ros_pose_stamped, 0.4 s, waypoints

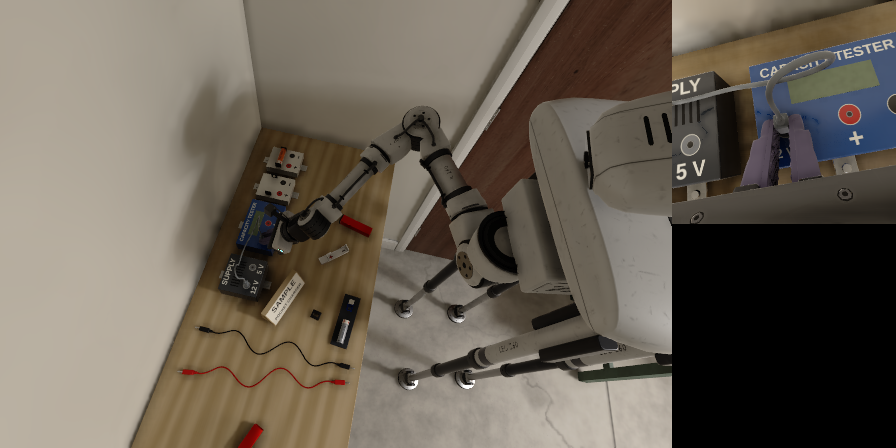R 764 -144 62, 64 -12 -76, -18 -98 1, 11. Base. Camera 623 292 1036, -6 -45 -89, -100 -3 8
pose: {position: {x: 0.7638, y: -0.1440, z: 0.0620}, orientation: {x: 0.935, y: -0.085, z: 0.343, w: 0.034}}
gripper: {position: 0.0107}
base: {forward: 0.0000, left: 0.0000, turn_left: 0.000}

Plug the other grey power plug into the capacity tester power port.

pose: {position: {x: 0.7638, y: -0.1440, z: 0.0640}, orientation: {x: 0.935, y: -0.085, z: 0.343, w: 0.034}}
gripper: {position: 0.0257}
base: {forward: 0.0001, left: 0.0000, turn_left: 0.000}
